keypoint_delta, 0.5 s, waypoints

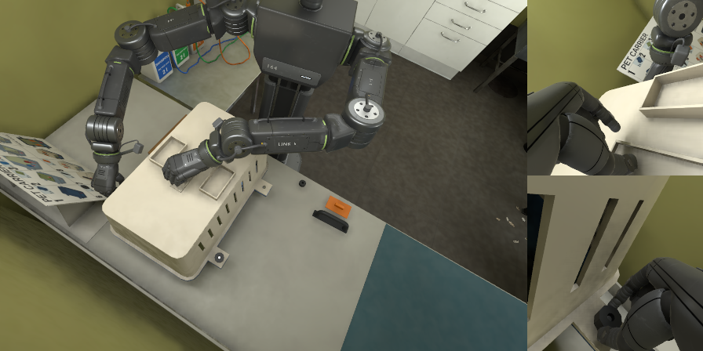R -328 751 286, 12 99 -12, -24 -9 -97, 10, tips 11 24 104, 14 55 105, 5 38 53, -9 36 47, -18 35 43. L -143 604 288, -29 95 -9, 90 31 31, 16, tips 13 -20 105, 13 -61 105, 5 -36 62, -8 -34 55, -18 -32 50. Base. Camera 903, 11 89 45, 99 -12 0

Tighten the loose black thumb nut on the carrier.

R493500492498500519518500508t500497500i500504500m500500500r500500500l500500500 L499513498514505505483494494t499518501i500501500m500500499r500500500l500500499
